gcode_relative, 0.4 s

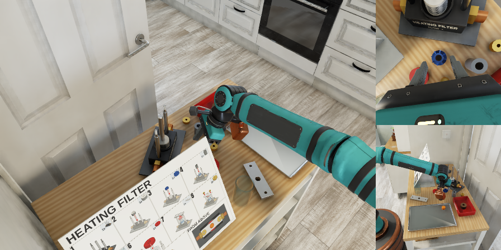R 723 179 45, 11 42 -90, 97 -26 0, 56. Camera 154 507 893, 59 -30 -75, -45 -89 0

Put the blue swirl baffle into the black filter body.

G91 G1 X2.1 Y5.7 Z-12.1
